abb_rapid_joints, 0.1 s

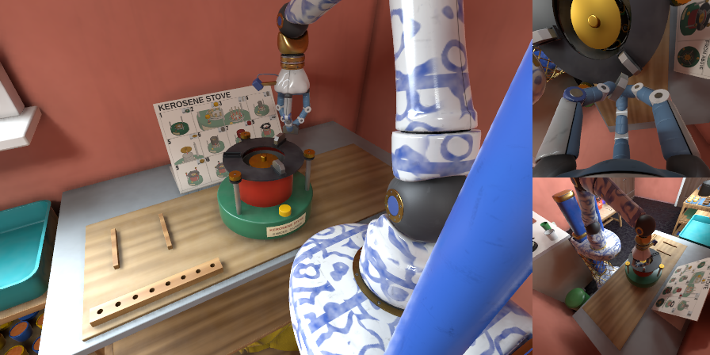R joints 21 22 18 97 -6 65 44, 502 -47 1032, -5 2 -100, 71 -71 -5, 7, tips 0 -17 146, 7 5 143, -7 5 143. Torso joints 540. Base. Camera -107 336 1366, 73 -36 -58, -46 -89 -3
MoveAbsJ [20.7,21.7,17.8,96.8,-5.8,65.5,43.6], vmax, fine, tool0;
g_MoveTo 6.8;
Set_thumb [0.0,-17.5,146.0];
Set_index [6.9,4.8,143.5];
Set_middle [-6.5,5.0,143.4];
Set_torso [539.9];
Set_base [0.0,0.0,0.0];

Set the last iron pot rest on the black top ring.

MoveAbsJ [15.6,22.4,20.0,94.1,-5.9,67.9,45.5], vmax, fine, tool0;
g_MoveTo 0.0;
Set_thumb [0.0,0.4,136.5];
Set_index [4.3,-8.0,138.0];
Set_middle [-5.0,-7.4,138.9];
Set_base [0.0,0.1,0.0];
